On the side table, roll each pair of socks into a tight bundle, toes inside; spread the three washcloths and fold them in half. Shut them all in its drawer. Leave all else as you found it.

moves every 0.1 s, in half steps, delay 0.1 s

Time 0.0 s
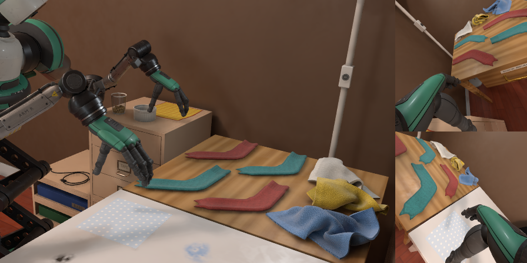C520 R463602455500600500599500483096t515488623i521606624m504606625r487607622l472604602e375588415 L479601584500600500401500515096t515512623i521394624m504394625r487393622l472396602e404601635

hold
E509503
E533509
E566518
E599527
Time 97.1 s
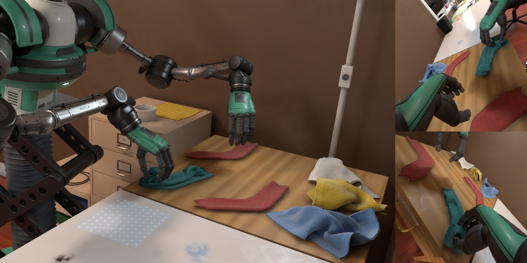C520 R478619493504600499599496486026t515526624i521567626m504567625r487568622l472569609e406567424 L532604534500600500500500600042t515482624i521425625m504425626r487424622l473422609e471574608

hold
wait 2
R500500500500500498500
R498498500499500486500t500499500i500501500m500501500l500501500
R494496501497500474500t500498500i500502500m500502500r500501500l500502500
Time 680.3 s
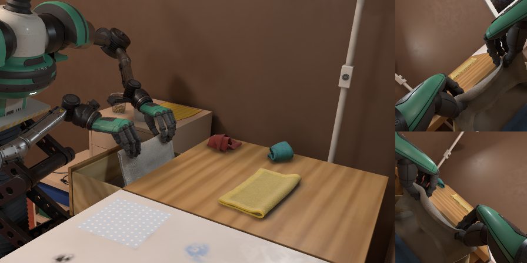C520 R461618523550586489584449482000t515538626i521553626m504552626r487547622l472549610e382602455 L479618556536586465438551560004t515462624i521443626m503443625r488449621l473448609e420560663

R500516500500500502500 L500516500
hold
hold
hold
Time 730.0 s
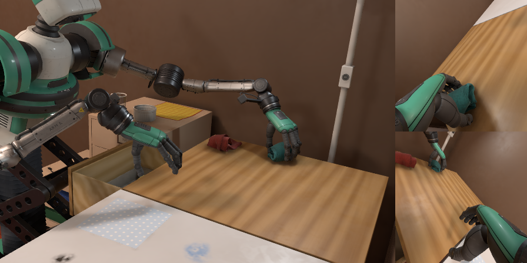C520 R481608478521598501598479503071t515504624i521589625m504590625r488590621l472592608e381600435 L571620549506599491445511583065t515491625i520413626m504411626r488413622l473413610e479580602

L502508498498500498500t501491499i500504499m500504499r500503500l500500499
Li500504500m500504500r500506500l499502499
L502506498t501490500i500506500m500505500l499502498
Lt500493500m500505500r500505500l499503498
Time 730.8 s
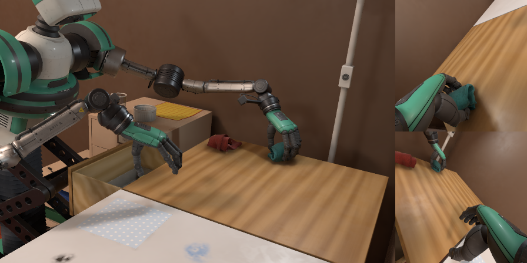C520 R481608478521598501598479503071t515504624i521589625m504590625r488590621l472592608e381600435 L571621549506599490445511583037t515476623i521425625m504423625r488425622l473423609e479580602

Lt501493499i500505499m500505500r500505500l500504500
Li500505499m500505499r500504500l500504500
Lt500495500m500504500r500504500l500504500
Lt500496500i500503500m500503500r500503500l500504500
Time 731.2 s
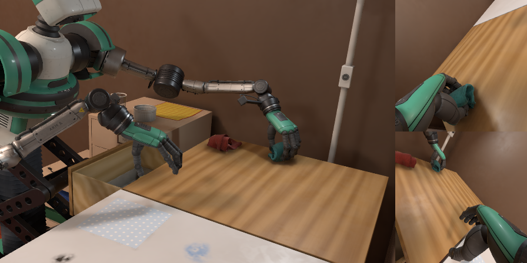C520 R481608478521598501598479503071t515504624i521589625m504590625r488590621l472592608e381600435 L571621549506599490445512583025t516470623i521431624m504429624r488430622l473428609e479581602

Lt500496499i500503500m500503500r500503500
Lt500496499i500504500m500503500r500503500l500503500
Lt500496499m500503500r500503500l500503500
Li500503500r500503500
Lt500496500i500503500m500503500r500503500l500503500
Lt500494499i500505499m500503500
L500496500t500493499i500505499m500503500r500502500l500503500
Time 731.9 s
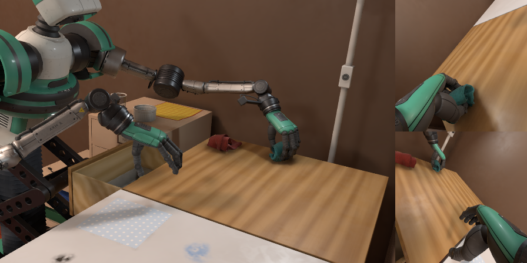C520 R481608478521598501598479503071t515504624i521589625m504590625r488590621l472592608e381600435 L571621549506599490445512583016t516465622i521434625m504433625r488435622l473433609e479581602

Lt500493498i500505499m500503499r500503500
L500494500i500505499m500503499l500503500
L500494502t501494498i500505499m500503499r500503500
L498494500i500505499
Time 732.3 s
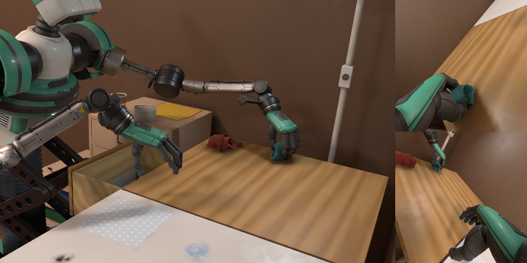C520 R481608478521598501598479503071t515504624i521589625m504590625r488590621l472592608e381600435 L571621549506599490445512583011t516462622i521437625m504436624r488438622l473437609e479580602

L496490499m500503500
L491484498i500505499
L491480496t500493498l499501500
L489482496i500506498m500503499r500501499
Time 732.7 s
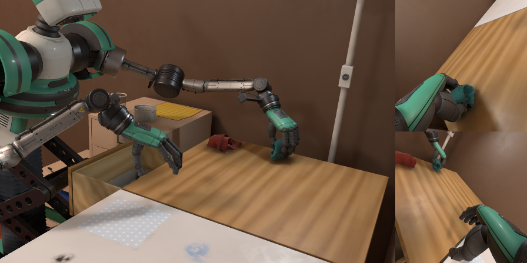C520 R481608478521598501598479503071t515504624i521589625m504590625r488590621l472592608e381600435 L571619549506599490445512583010t516462622i521437625m504437625r488440622l473438609e478581603

L489482496r500502499l500502500
L491482498t501492498
L493486497i499505499r500501500
hold
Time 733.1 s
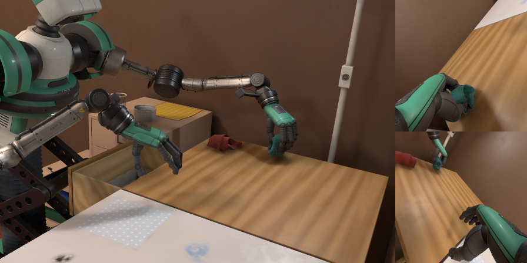C520 R481608478521598501598479503071t515504624i521589625m504590625r488590621l472592608e381600435 L568614548506599490445512583009t516462623i521438624m504438625r488441621l473440609e478581606

Lm500503499r500501500
Lt501492497i500507498l500501500
Lm500504499
L493494497500502500500r500501500
L479486488500506500500
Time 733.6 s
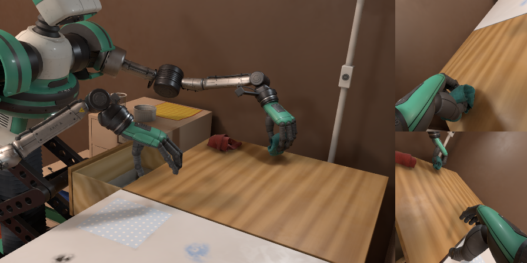C520 R481608478521598501598479503071t515504624i521589625m504590625r488590621l472592608e381600435 L568614548506599490445512583009t516462623i521438625m504439624r488442621l473441609e478581606

L467478483500510500500
L461474480500512500500
L461474480498512500500t500491497
L461476480498512500500
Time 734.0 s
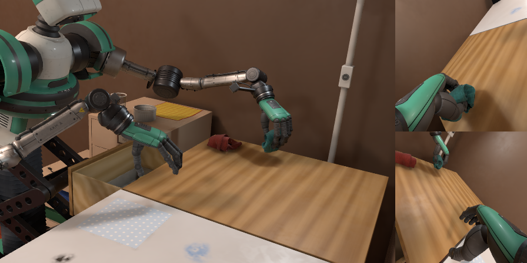C520 R481608478521598501598479503071t515504624i521589625m504590625r488590621l472592608e381600435 L561609544506599490451512587009t516462623i521438625m504439625r487443622l473441609e477583609

L463474480500510500500
L461474480500512500500
L457478481500514500500e497498513
L451486484500514502500
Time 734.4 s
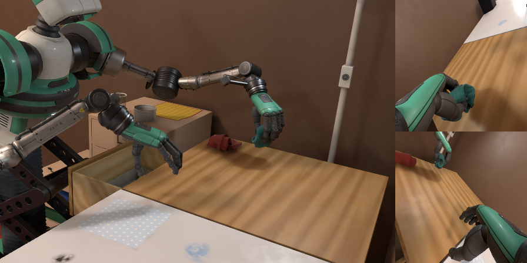C520 R481608478521598501598479503071t515504624i521589625m504590625r488590621l472592608e381600435 L553604539505599489459513590009t516462623i521438625m504439625r487443622l473441609e476584612

L446492487500514502500
L442496488498516500500
L440498489498516500500
L440496489500516502500
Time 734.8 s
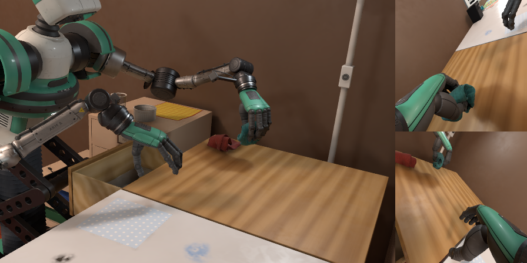C520 R481608478521598501598479503071t515504624i521589625m504590625r488590621l472592608e381600435 L541603537504599488469513594008t516462623i521438625m504439625r487443622l473441609e473587616

L442496488500516502500
L442496488500516502500
L442496488500516500500
L440496489500518500500
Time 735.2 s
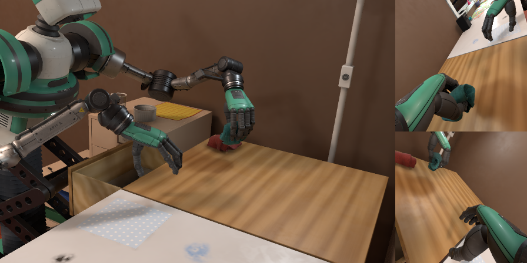C520 R481608478521598501598479503071t515504624i521589625m504590625r488590621l472592608e381599435 L528602534502599488480512597008t517462623i521438625m504439625r487443622l473441609e471589619

L440494489498518502500
L442494488498516502500
L442496488500516500500
L442496488500516500500
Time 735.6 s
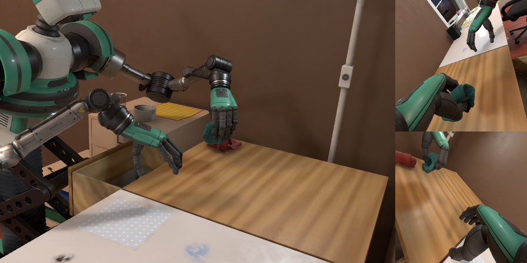C520 R481608478521598501598479503071t515504624i521589625m504590625r488590621l472592608e381599435 L517601532501599487491513599008t517462623i521438625m504440625r488443622l473441609e470591621

L443498492500516502500
L444502498500514502500
L453504500500512500500
L476502501
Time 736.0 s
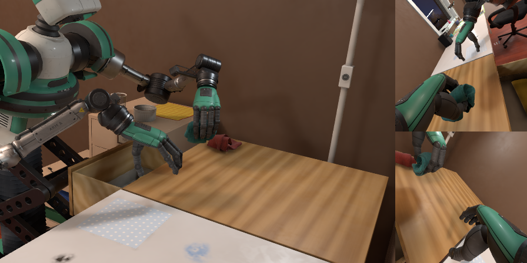C520 R481608478521598501598479503071t515504624i521589625m504590625r488590621l472592608e381599435 L505601530499599488502512599008t517462623i521438625m504440624r488443622l473441609e468593623

hold
L500500500
hold
L498500500
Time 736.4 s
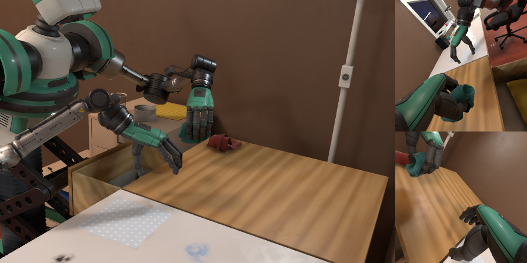C520 R481608478521598501598479503071t515504624i521589625m504590625r488590621l472592608e381599435 L502602530499599488505512599008t517462623i521438625m504440624r488443622l473441609e467593624

L482502500500504500500
L460504503500510500500
L448506503500512500500e490504521
L446506504500512500500
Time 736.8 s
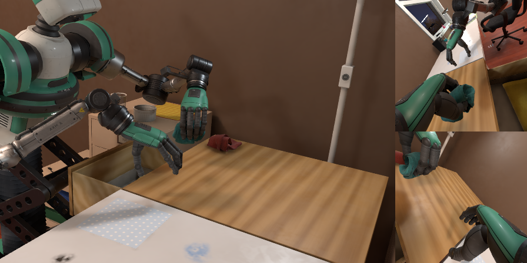C520 R481608478521598501598479503071t515504624i521589625m504590625r488590621l472592608e381599435 L496602530499599488510512599008t517462623i521438625m504440624r488443622l473441609e466594625

L446508504500512502500
L445506502498514502500
L445508502500514500500
L448508503500512500500
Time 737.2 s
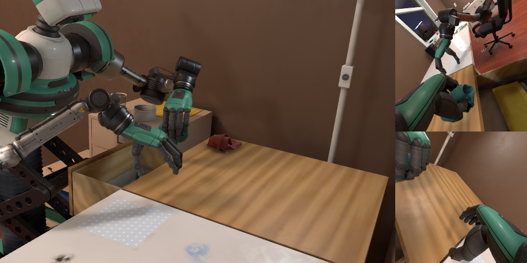C520 R481608478521598501598479503071t515504624i521589625m504590625r488590621l472592608e381600435 L484604531497599488519513597008t517462623i521438625m504440624r488443622l473441609e464595628

L448508503500512500500
L448506503500514500500
L445506502500514502500
L445508502500512502500
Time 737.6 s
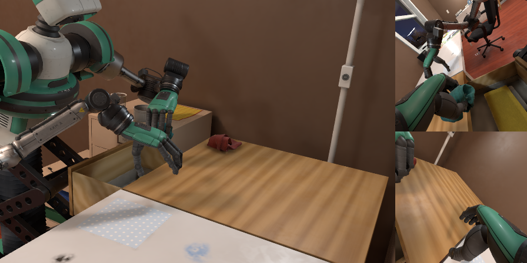C520 R481608478521598501598479503071t515504624i521589625m504590625r488590621l472592608e381600435 L471606532496599488529512595008t517462623i521438625m504440624r488443622l473441609e461597631

L457524501500510500500
L471544498500506500500
L477556497500504500500
L479558497500504500500
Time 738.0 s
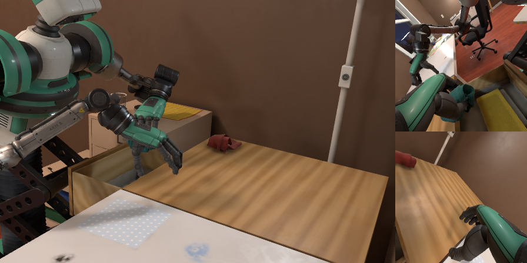C520 R481608478521598501598479503071t515504624i521589625m504590625r488590621l472592608e381600435 L464613531496599489534512593008t517462623i521438625m504440624r488443622l473441609e459599632

L479558497
L479556497500502500500
L479556498500504500500
L500498500500500500500
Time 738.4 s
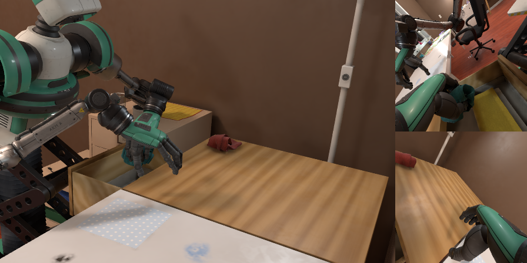C520 R481608477521598501598479503071t515504624i521589625m504590625r488590621l472592608e381600435 L461622531495599489535512593008t517461623i521438625m504440624r488443622l473441609e454602634

hold
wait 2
L500498502
hold
Le515474513
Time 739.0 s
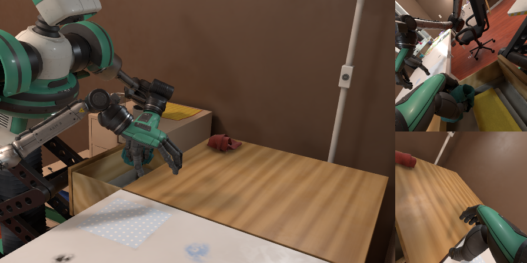C520 R481608478521598501598479503071t515504624i521589625m504590625r488590621l472592608e381600435 L461623531495599489535512593008t517462623i521438625m504440624r488443622l473441609e454602634

Le529448522
Le534436523
Le529438518
Le526440515
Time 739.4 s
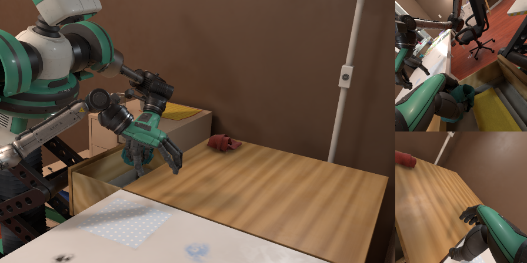C520 R481608478521598501598479503071t515504624i521589625m504590625r488590621l472592608e381600435 L461623531495599489535512593008t517461623i521438625m504440624r488443622l473441609e459594638

Le523442511
Le523444509
L502498502e520446506
Le517448504
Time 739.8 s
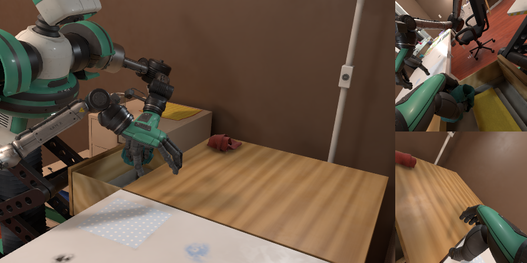C520 R481608478521598501598479503071t515504624i521589625m504590625r488590621l472592608e381600435 L461623531495599489535512593008t517461623i521438625m504440624r488443622l473441609e464582640

Le516448500
Le514448499
Le514450497
Le513450495
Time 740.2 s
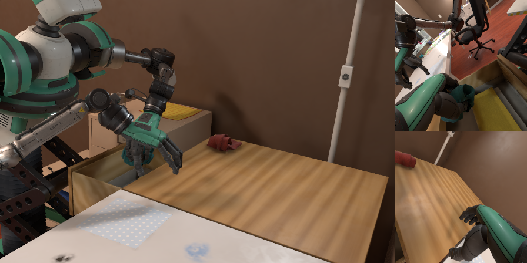C520 R481608478521598501598479503071t515504624i521589625m504590625r488590621l472592608e381600435 L461623531495599489535512593008t517461623i521438625m504440624r488443622l473441609e468568640

Le511452495
L502498500e509456494
Le505474495
hold
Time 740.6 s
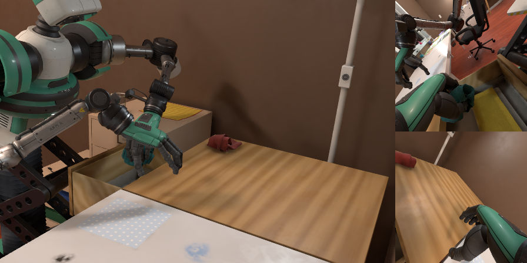C520 R481608478521598501598479503071t515504624i521589625m504590625r488590621l472592608e381600435 L461623531495599488535513593008t517461623i521438625m504440624r488443622l473441609e470560639

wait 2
E501500
E514500
E541499
E575497
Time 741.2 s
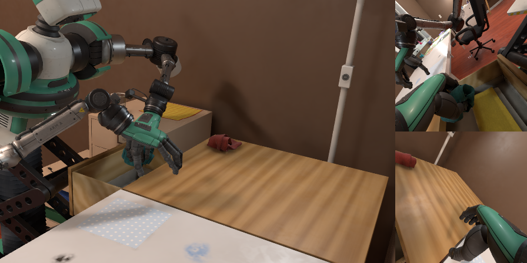C520 R481608478521598501598479503071t515504624i521589625m504590625r488590621l472592608e381600435 L461623531495599488535513593008t517461623i521438625m504440624r488443622l473441609e470560639

E606496
E629495
E640495
E637495
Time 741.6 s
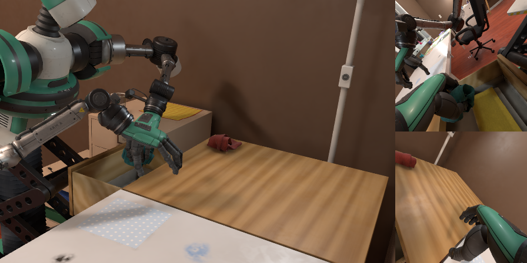C520 R481608478521598501598479503071t515504624i521589625m504590625r488590621l472592608e381600435 L461623531495599488535513593008t517461623i521438625m504440624r488443622l473441609e470560639

L500496500501500498500 E620495
E591496
E555498
hold
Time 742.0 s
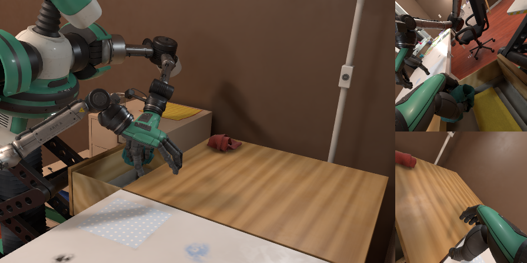C520 R481608478521598501598479503071t515504624i521589625m504590625r488590621l472592608e381600435 L461623531496599489535512593008t517461623i521438625m504440624r488443622l473441609e470560639

hold
hold
hold
hold
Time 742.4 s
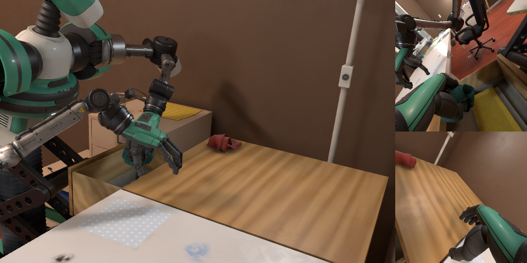C520 R481608478521598501598479503071t515504624i521589625m504590625r488590621l472592608e381600435 L461623531496599489535512593008t517461623i521438625m504440624r488443622l473441609e470560639

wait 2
Le499508501
Le494528506
Le490544507
Le489548506
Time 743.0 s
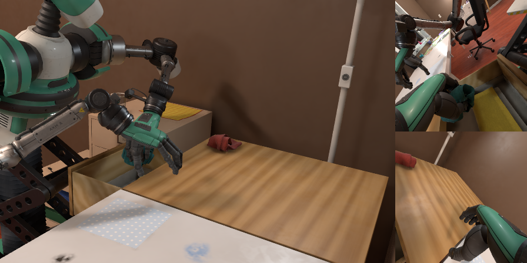C520 R481608478521598501598479503071t515504624i521589625m504590625r488590621l472592608e381600435 L461623531496599489535512593008t517461623i521438625m504440624r488443622l473441609e469565640

Le489546503
Le489546503
L499498499e486546500
Le484548498
